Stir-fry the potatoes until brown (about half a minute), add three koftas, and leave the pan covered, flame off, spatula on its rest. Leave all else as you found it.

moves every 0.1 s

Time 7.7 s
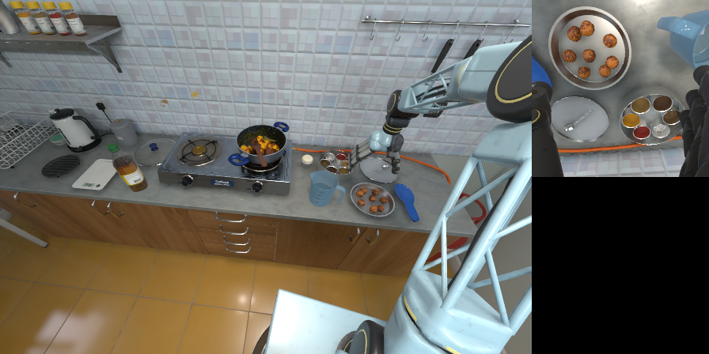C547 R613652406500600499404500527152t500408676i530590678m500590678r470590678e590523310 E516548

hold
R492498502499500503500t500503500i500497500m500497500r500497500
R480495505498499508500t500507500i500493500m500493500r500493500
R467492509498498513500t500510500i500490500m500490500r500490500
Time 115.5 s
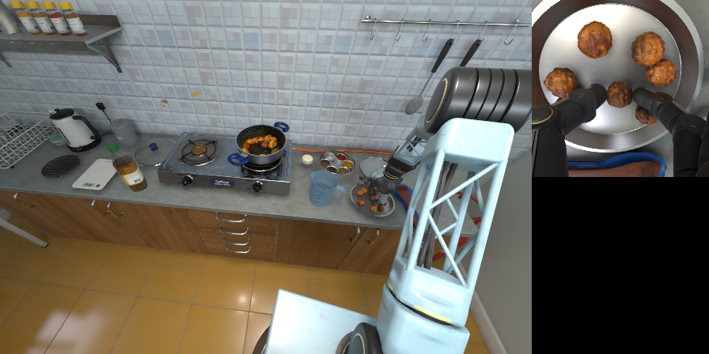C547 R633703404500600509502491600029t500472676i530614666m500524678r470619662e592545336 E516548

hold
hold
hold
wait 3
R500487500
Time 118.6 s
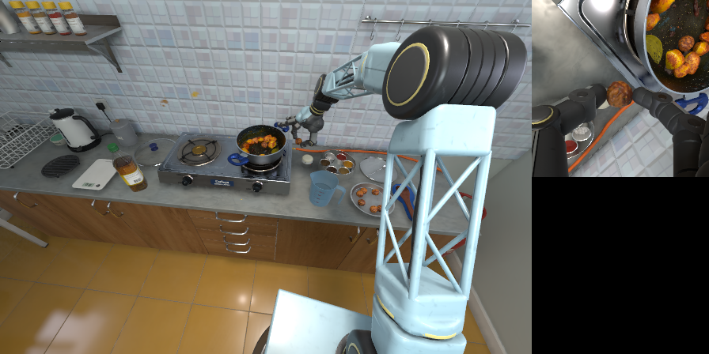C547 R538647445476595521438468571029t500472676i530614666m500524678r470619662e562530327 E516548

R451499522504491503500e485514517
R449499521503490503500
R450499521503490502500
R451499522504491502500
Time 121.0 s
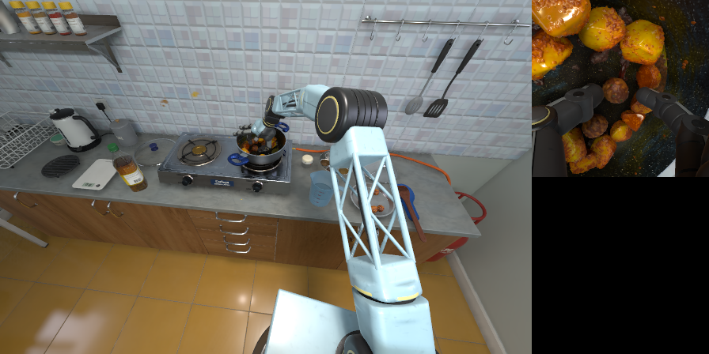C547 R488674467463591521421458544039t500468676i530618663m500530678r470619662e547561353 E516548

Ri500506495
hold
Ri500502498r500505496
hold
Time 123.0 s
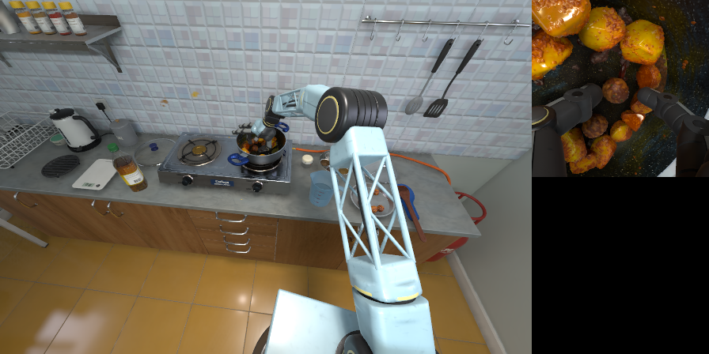C547 R488674467463591521421458544041t500467676i530625657m500531678r470624657e547561353 E516548

hold
hold
hold
hold
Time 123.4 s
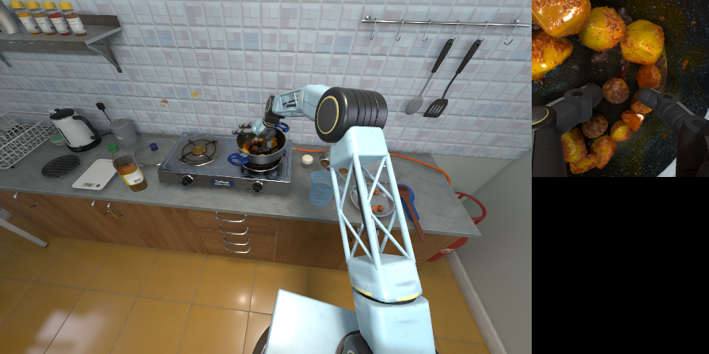C547 R488674467463591521421458544041t500467676i530625657m500531678r470624657e547561353 E516548

hold
hold
hold
hold
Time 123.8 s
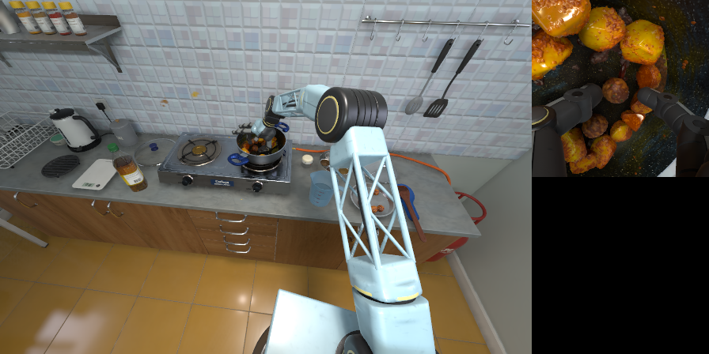C547 R488674467463591521421458544041t500467676i530625657m500531678r470624657e547561353 E516548

hold
hold
hold
hold
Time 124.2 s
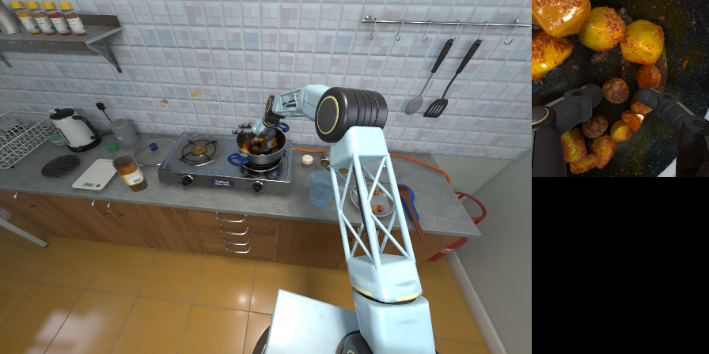C547 R488674467463591521421458544041t500467676i530625657m500531678r470624657e547561353 E516548

hold
hold
hold
hold
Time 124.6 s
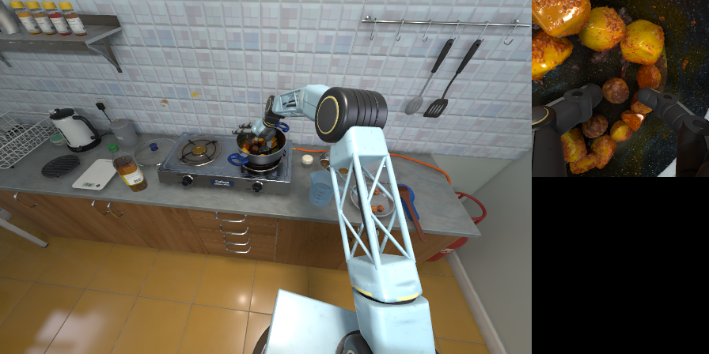C547 R488674467463591521421458544041t500467676i530625657m500531678r470624657e547561353 E516548

hold
hold
hold
hold
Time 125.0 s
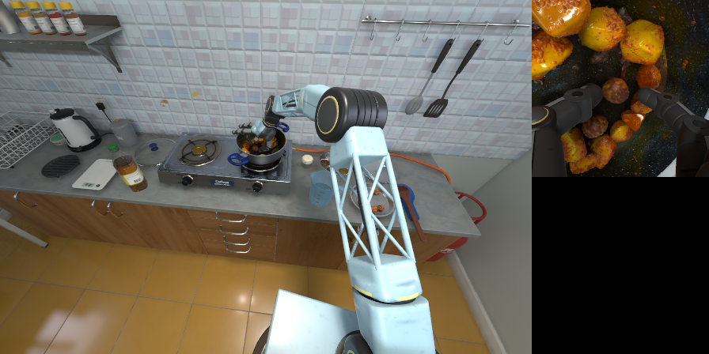C547 R488674467463591521421458544041t500467676i530625657m500531678r470624657e547561353 E516548

hold
hold
hold
hold
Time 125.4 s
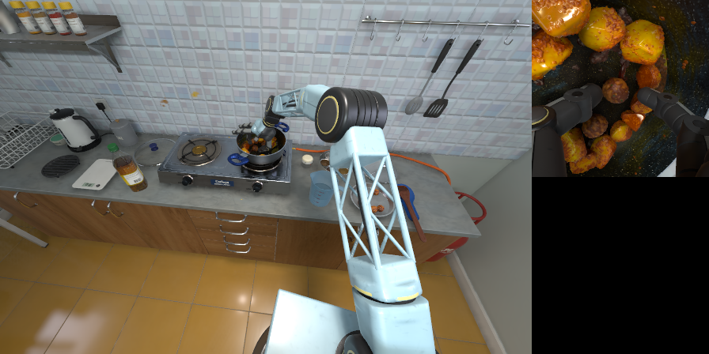C547 R488674467463591521421458544041t500467676i530625657m500531678r470624657e547561353 E516548

hold
hold
R501486500
R501470500
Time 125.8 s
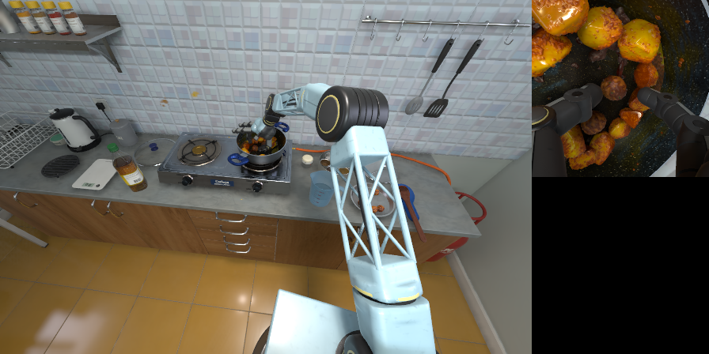C548 R488670467463591521421458544041t500467676i530625657m500531678r470624657e547560352 E516548

R500454499
R502450498t500499500m500502500e498480486
R512453493499501500500e502476483
R525463486498503499500
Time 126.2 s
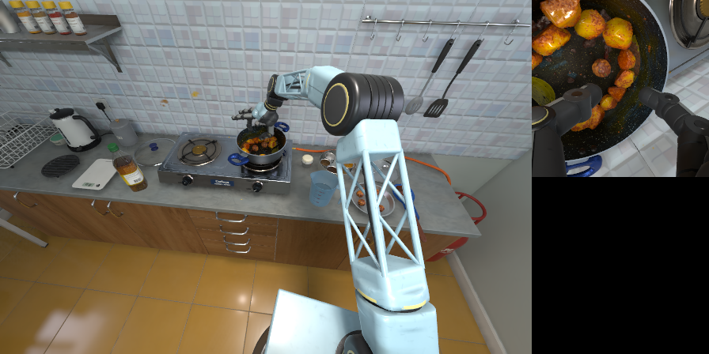C547 R491650465464591521421458545043t500466676i530625657m500532678r470624657e547551346 E516548

R537480480498505498500t500499500
R545495477497506498500
R547503475497506498500
R548504475497505498500
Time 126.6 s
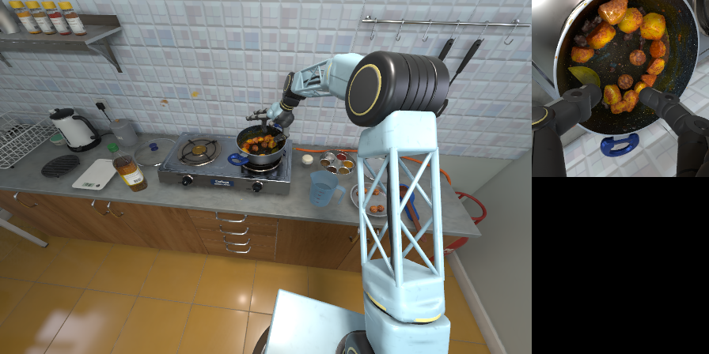C547 R510648455468592521424462553044t500466676i530625657m500532678r470625657e554540337 E516548

R548504474497505497500
R548504474497506497500
R548504474497506498500
R547503474497506498500
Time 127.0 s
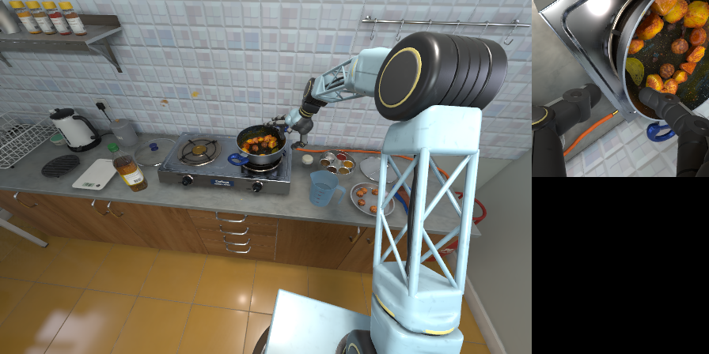C547 R531650444472594521428466560044t500466676i530625657m500532678r470625657e562532329 E516548

R548504475496506497500
R548504475496506497500
R548504475497506497500
R548504474497506498500e508489485
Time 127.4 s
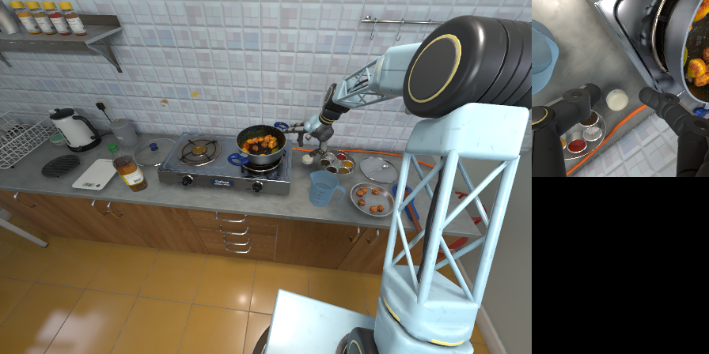C547 R551652433478596519433471568044t500466676i530625657m500532678r470625657e568526321 E516548

R547504474497506498500
R547505475497506497500
R548504475497506497500
R548504474497506497500
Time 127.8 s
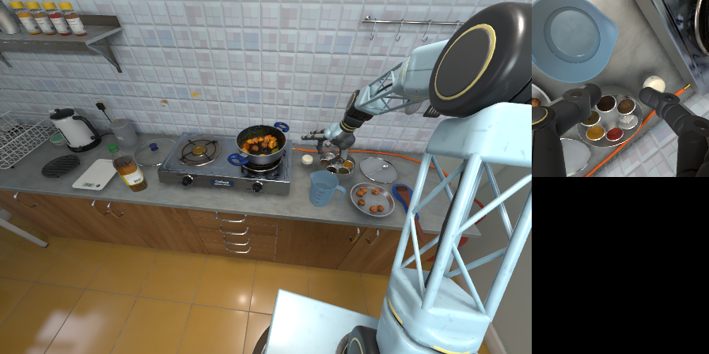C547 R571654422482597517439475575044t500465676i530625657m500532678r470625657e572523315 E516548

R548504474497506497500
R548504475497506497500
R547504475497506498500
R548504475497506498500
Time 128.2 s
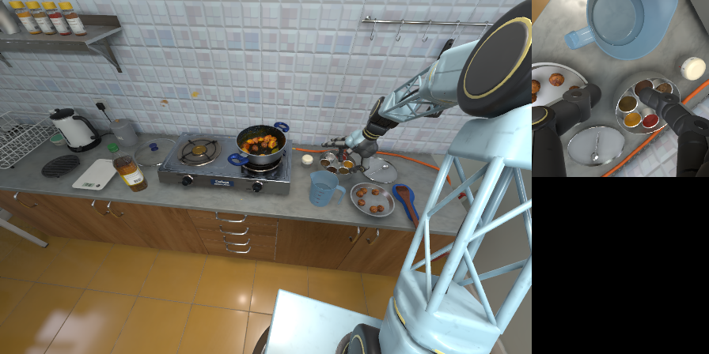C547 R592655411487598515445480581044t500466676i530625657m500532678r470625657e577520310 E516548

R548506475497506497500
R546510475497506497500
R542520477496507497500
R537530480496508497500
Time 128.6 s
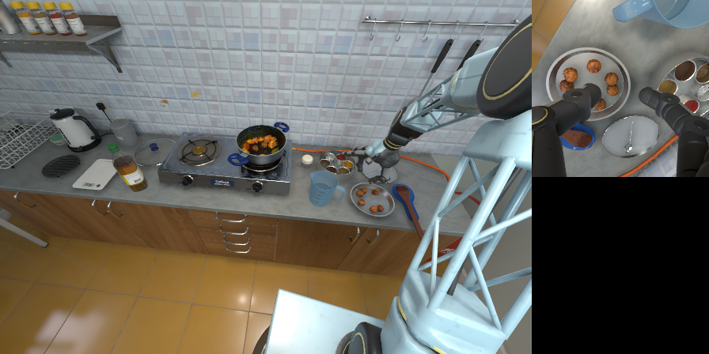C547 R611662401492599512452486587044t500465676i530625657m500532678r470625657e582520309 E516548

R528541486497508497500
R517545491497507497500
R508540496498505497500e500517524
R502531499499503498500
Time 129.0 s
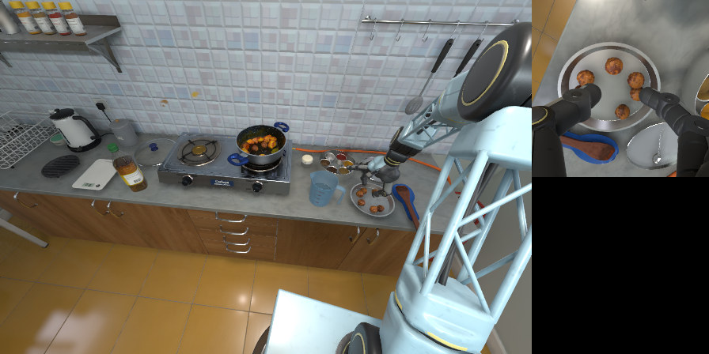C547 R617679397496600509460490591044t500465676i530625657m500532678r470625657e585527317 E516548

R499516500499502499500
hold
R500500500
hold
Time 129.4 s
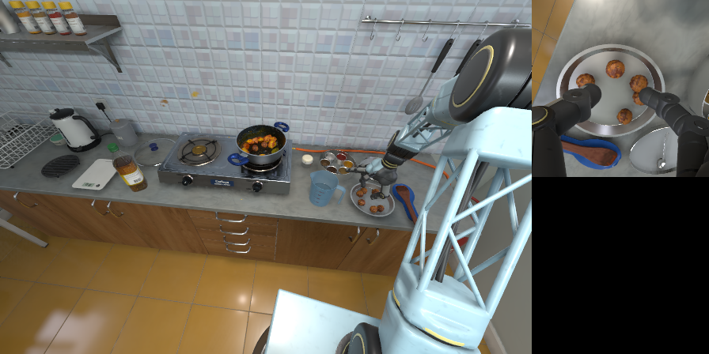C547 R618681397497600508461491592044t500465676i530625657m500532678r470625657e585529320 E516548

hold
hold
hold
hold
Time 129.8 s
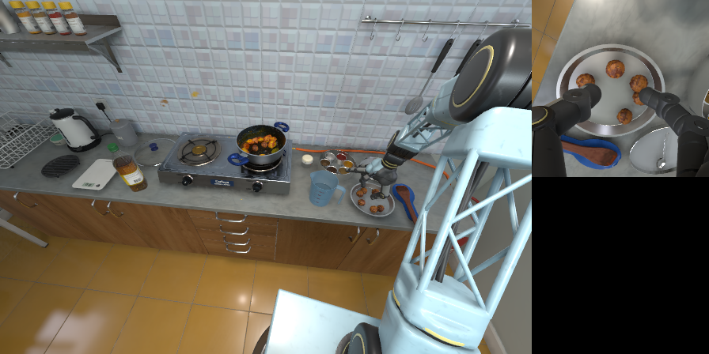C547 R618681397497600508461491592044t500465676i530625657m500532678r470625657e585529320 E516548

hold
hold
hold
hold
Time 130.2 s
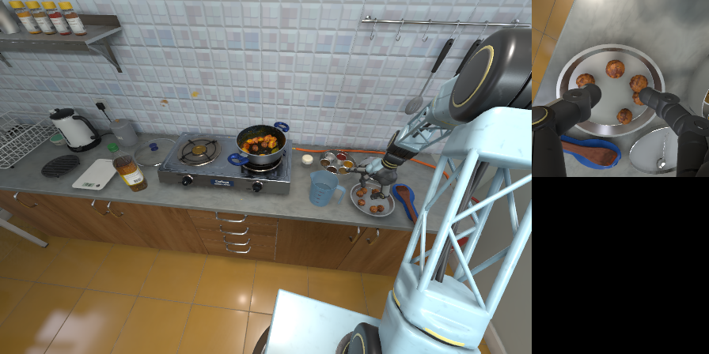C547 R618681397497600508461491592044t500465676i530625657m500532678r470625657e585529320 E516548

R500512500
R500524500
R500533501
R499533500
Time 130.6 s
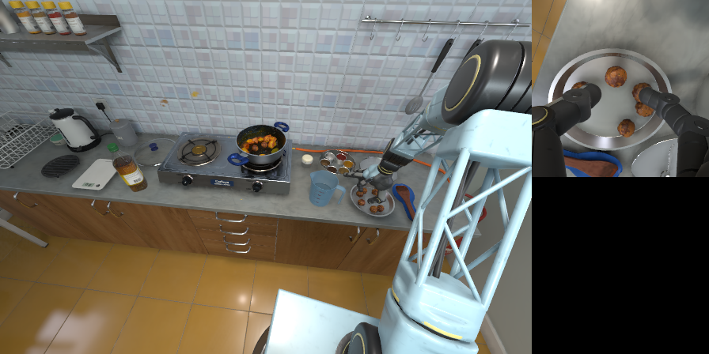C547 R617692398496600508461492592044t500465676i530625657m500532678r470625657e587533325 E516548

R499529500
R500524500
R501519500
R500514499
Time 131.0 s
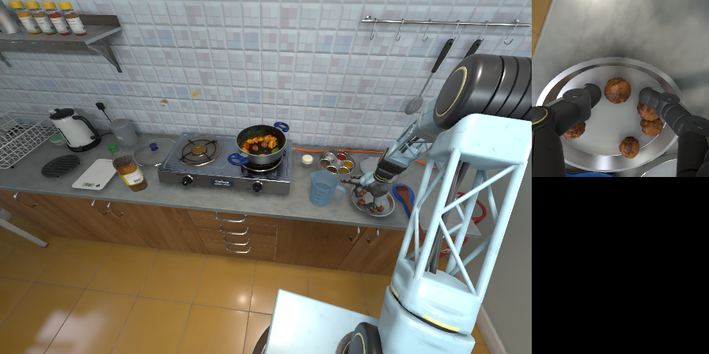C547 R617702398496600508461492592044t500465676i530625657m500532678r470625657e590539330 E516548

R500508499
hold
hold
Rt500504500m500496500
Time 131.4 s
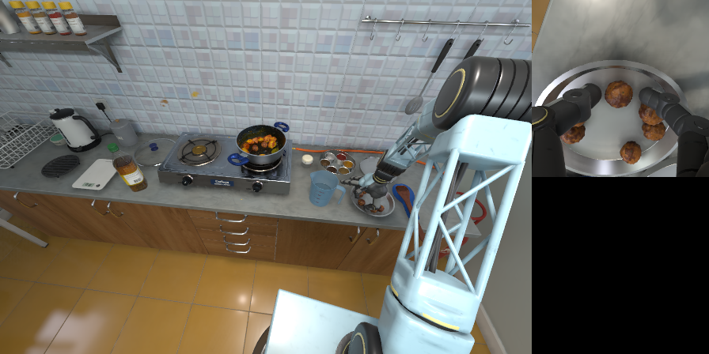C547 R617703397497600508461492592044t500466676i530625657m500532678r470625657e591540331 E516548

Rt500505500m500494500
Rt500505500
Rt500505500m500494500
Rt500505500m500494500
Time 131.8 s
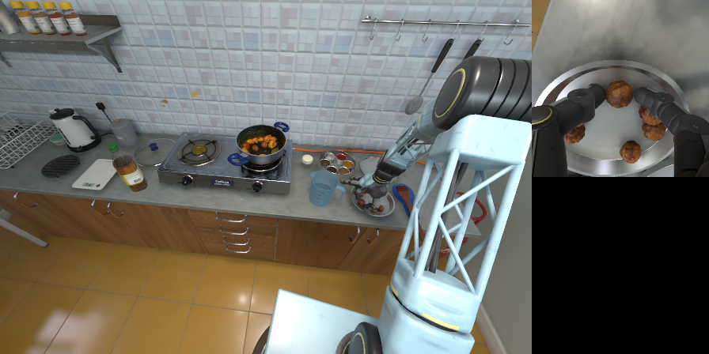C547 R617703397497600508461491592031t500471676i530625657m500525678r470625657e591540331 E516548

Rt500505500m500494500
Rt500501500m500498500
Rt500502499i500497503m500496498r500497502
Ri500494505r500495504
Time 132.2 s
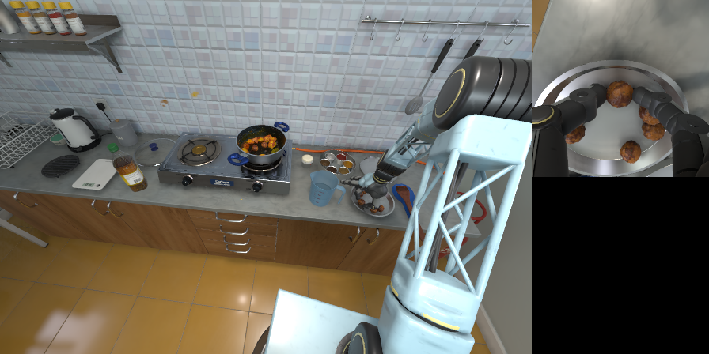C547 R617703397497600508461491592028t500473676i530624658m500523678r470622659e591540331 E516548

Rt500504499i500495504m500495498r500494505
Rm500496499r500495504
Ri500496503r500496503
hold
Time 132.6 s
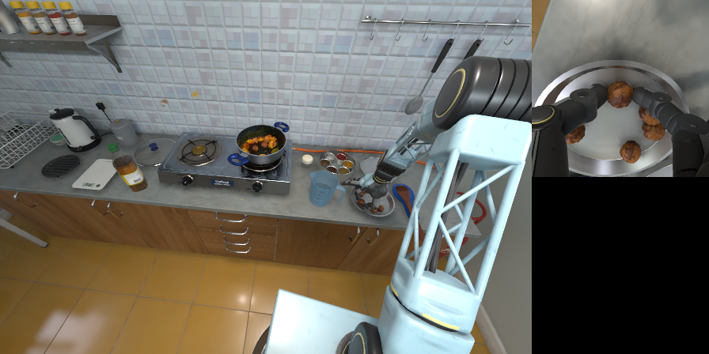C547 R617703397497600508461491592027t500473676i530618662m500523678r470617663e591540331 E516548

hold
hold
hold
hold
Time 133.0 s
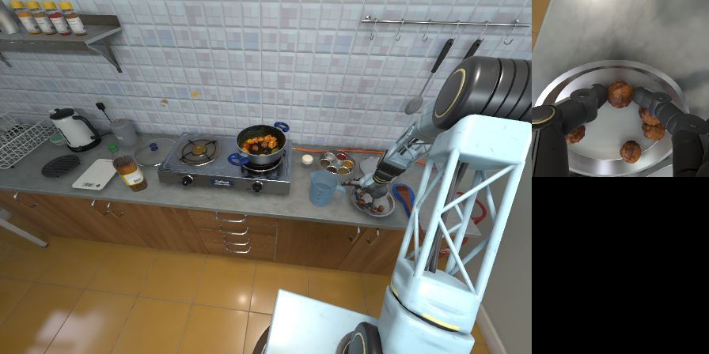C547 R617703397497600508461491592026t500474676i530616664m500523678r470616663e591540331 E516548

hold
hold
hold
hold
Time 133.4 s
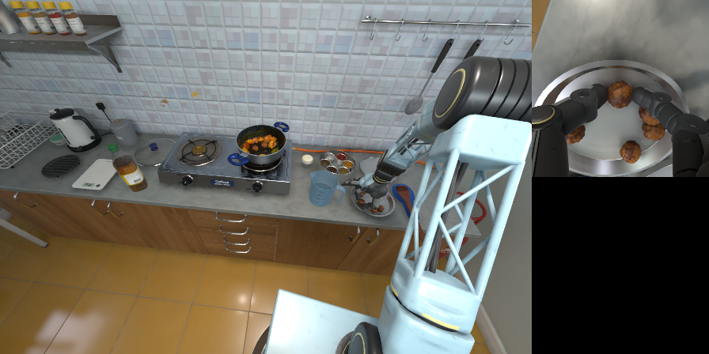C547 R617703397497600508461491592026t500474676i530616664m500523678r470616663e591540331 E516548

hold
hold
hold
hold
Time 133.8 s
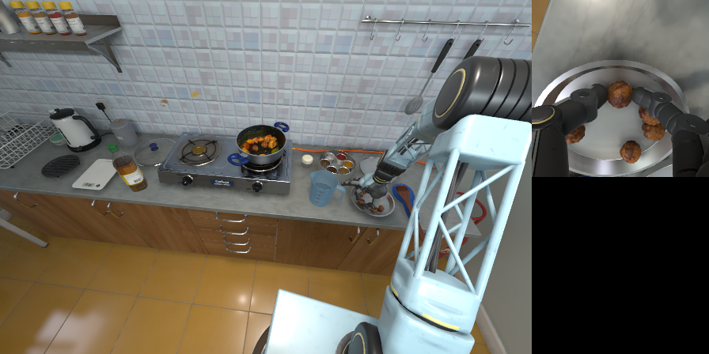C547 R617703397497600508461491592026t500474676i530616664m500523678r470616663e591540331 E516548

hold
hold
hold
hold
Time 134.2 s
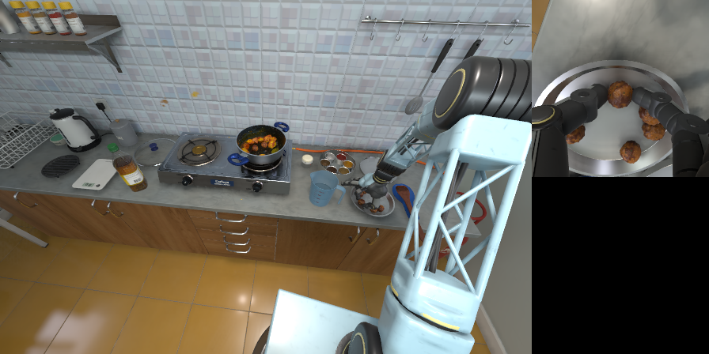C547 R617703397497600508461491592026t500474676i530616664m500523678r470616663e591540331 E516548

hold
hold
R500486500
R499473500
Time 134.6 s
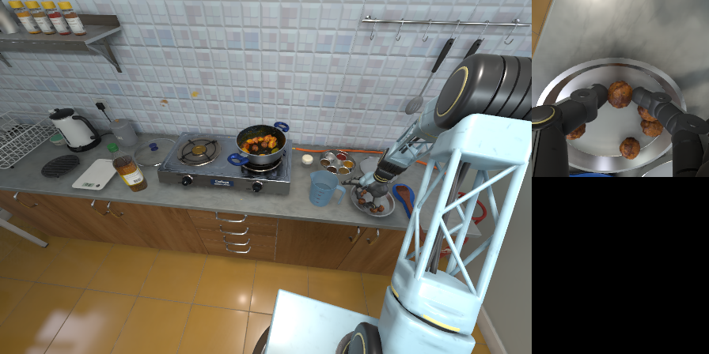C548 R617699397497600508461491592026t500474676i530616664m500523678r470616663e590539330 E516548

R497464501
R494462503501499500500
R488456507
R482451510502499501500
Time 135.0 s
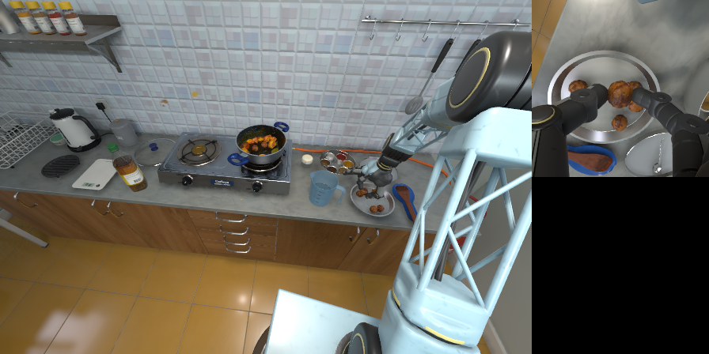C547 R614682399496599510460490591026t500474676i530616664m500523678r470616663e585530322 E516548

R477450513502499502500e480479478
R475453514502498502500
R469458516502498502500
R464464519502499501500
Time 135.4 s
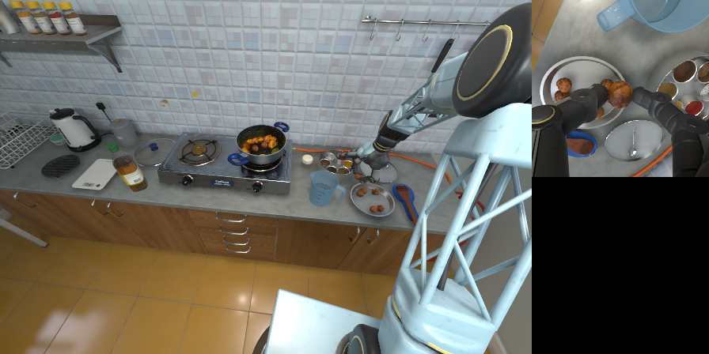C547 R602662406494599513459485590026t500474676i530616664m500523678r470616663e577522313 E516548

R458473523503498501500
R454481526503498502500
R453488527502499502500
R452493527502499502500
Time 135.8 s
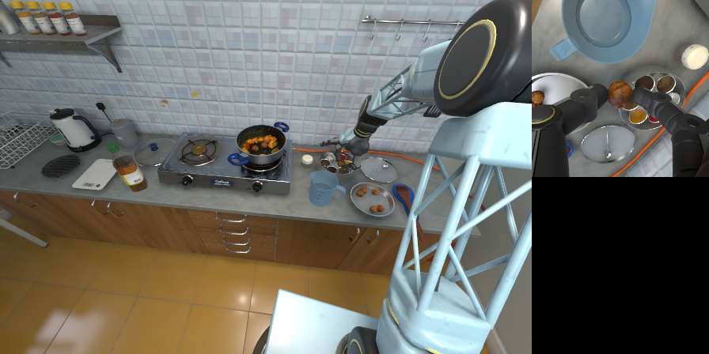C547 R582655417492598516457482589026t500474676i530616664m500523678r470616663e570520312 E516548

R450495527503498501500
R451495526503498501500
R451494526503498502500
R451495527503499502500
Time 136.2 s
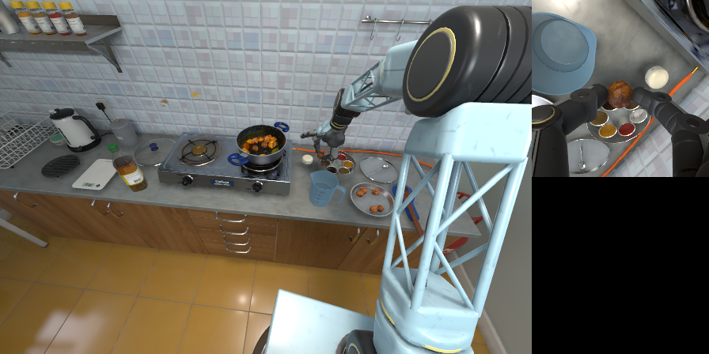C547 R561653428490598520455478587026t500474676i530616664m500523678r470616663e563523317 E516548

R452495527503499502500
R451495527503498501500
R451495527503498501500e478510514
R451494527503498502500
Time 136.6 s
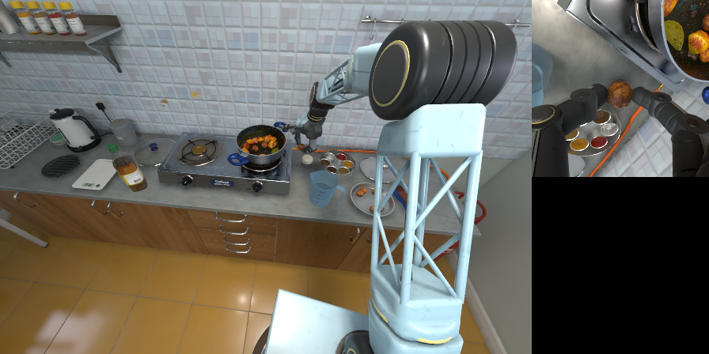C547 R540651440488597523454474585026t500474676i530616664m500523678r470616663e555527323 E516548

R451494527503499502500
R452495527503499502500
R451495526503498501500
R451495526503498501500
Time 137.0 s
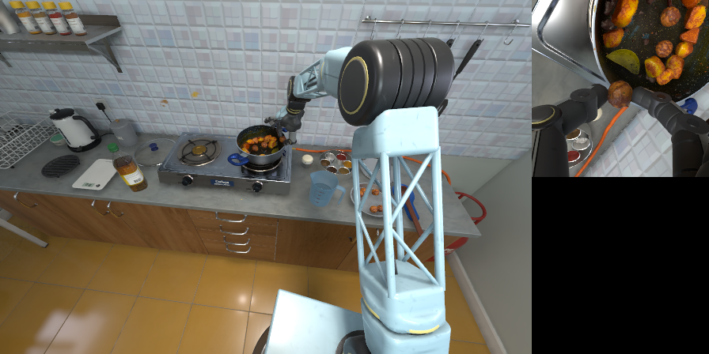C547 R519649452485596525452471583026t500474676i530616664m500523678r470616663e547533329 E516548

R451494527503499502500
R453497526503499502500
R459509522503499501500
R468523518503499501500
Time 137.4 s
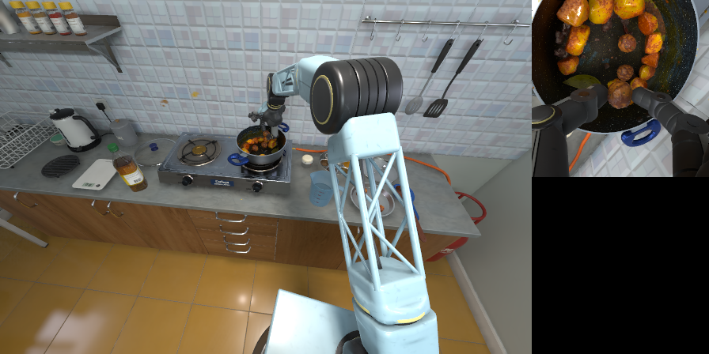C547 R501650462484595528452467581026t500474676i530616664m500523678r470616663e538542337 E516548

R482535510
R494540504
R500536500
R501529500
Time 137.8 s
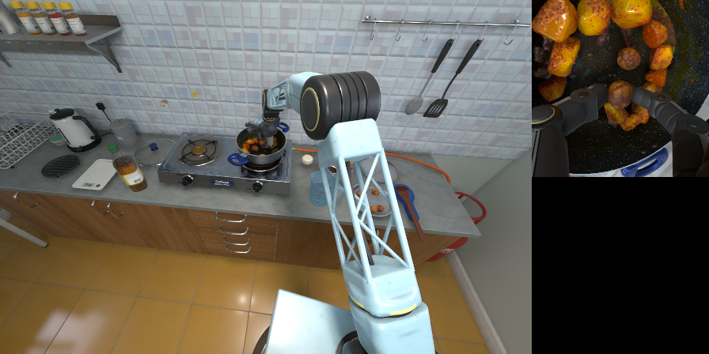C547 R497666464483594529451466581026t500474676i530616664m500523678r470616663e535549342 E516548

R501523499e498507505
R501519499t500502500m500497500r500499501e497506504
R501511499t500501500m500499500e499504503
R501503500t500499500m500501500r500500499e500501501
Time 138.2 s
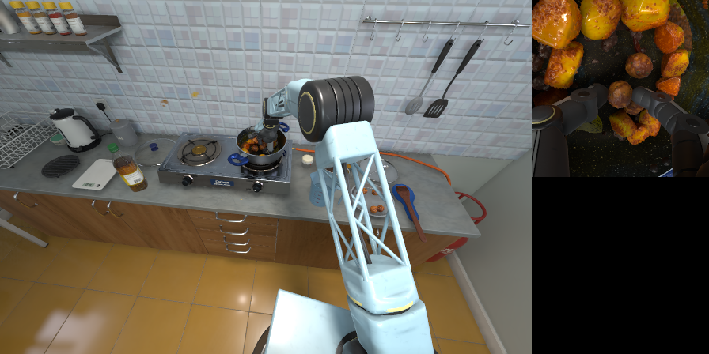C547 R498673464483594529452466581026t500474676i530616664m500523678r470616664e534552344 E516548

Rr500501499
Rt500499500m500501500r500501499
Rt500498500m500501500
Rt500497500m500503500
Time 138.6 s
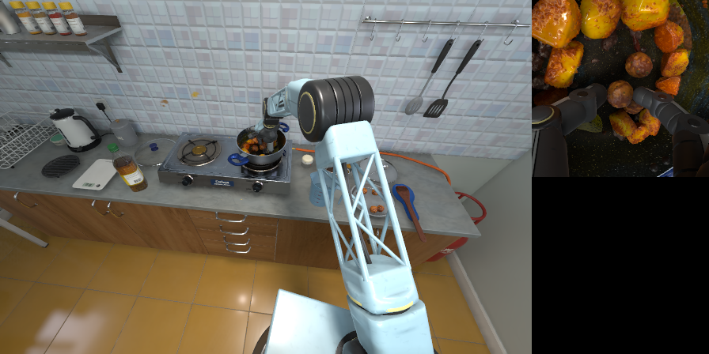C547 R497672464483594529452466581030t500472676i530616664m500525678r470617663e534552345 E516548

Rt500494500i500503498m500506500r500503498
Ri500505496r500505496
Ri500506495r500506496
Ri500505496r500505496
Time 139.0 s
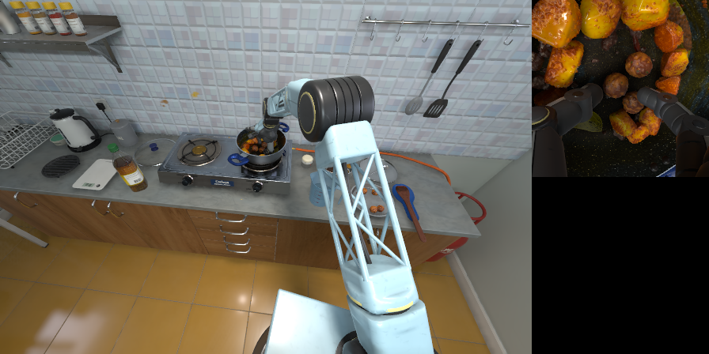C547 R497672464483594529452466581040t500467676i530621660m500530679r470623659e534552345 E516548

Ri500504497
hold
Rr500504496
Rr500505496
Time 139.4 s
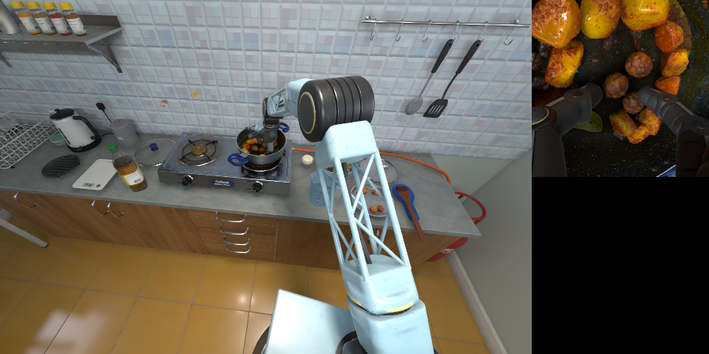C547 R497672464483594529452466581041t500467676i530624658m500531679r470621661e534552345 E516548

Ri500501499
hold
Rr500501499
hold
